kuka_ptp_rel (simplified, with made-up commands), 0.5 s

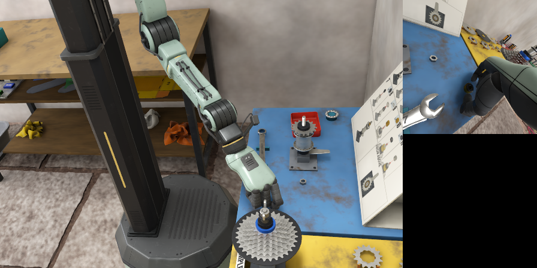R joints 53 8 70 3 -39 -5, 429 -426 823, 2 -3 -100, 64 -77 4, 26, tips 22 25 129, 22 88 130, 8 52 88, -14 48 79. Torso joints 839. Base. Camera 491 -1179 1679, -20 76 -62, 98 14 -14

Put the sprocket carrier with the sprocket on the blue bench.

PTP_REL {A1 -0.27, A2 -2.52, A3 20.56, A4 -0.91, A5 -18.03, A6 1.36}
GRIP(25.8)
SET_ring({ring_x 0.5, ring_y -0.4, ring_z 1.5})
